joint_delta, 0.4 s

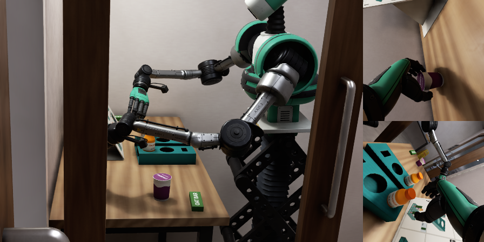R joints 45 44 -46 92 102 -62 -86, 504 -93 117, 31 31 -90, -24 94 24, 58, tips 15 10 124, 21 83 126, 4 83 125, -13 84 122, -27 86 109. L joints 39 31 -28 74 52 -48 -63, 655 252 61, 49 26 -84, -48 88 -1, 62, tips 15 -8 124, 21 -85 125, 4 -85 126, -12 -87 122, -27 -86 109. Torso joints 298. Base. Camera 466 1771 699, -7 -95 -29, -100 6 6

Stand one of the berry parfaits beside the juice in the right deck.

R489427508363544481404501t500500500m500500500r500500500l500500500 L500500500500500500500487t500493500i500508500m500508500r500508500l500507500 B500500500
